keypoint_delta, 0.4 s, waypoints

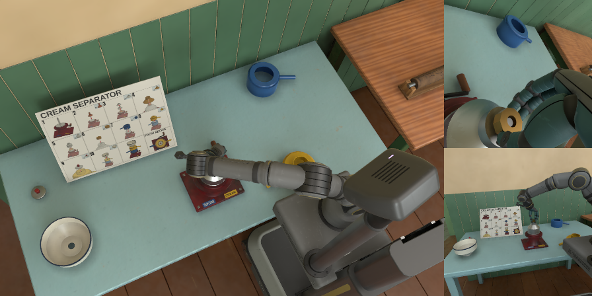R 45 1337 569, -2 100 0, 61 1 80, 23, tips 11 20 104, 18 56 105, 4 55 105. Base. Camera 2266, 5 91 42, 100 -5 0

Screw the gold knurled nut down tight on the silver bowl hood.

R498500498486499517521499487t500498500i500502500m500502500 B500500500
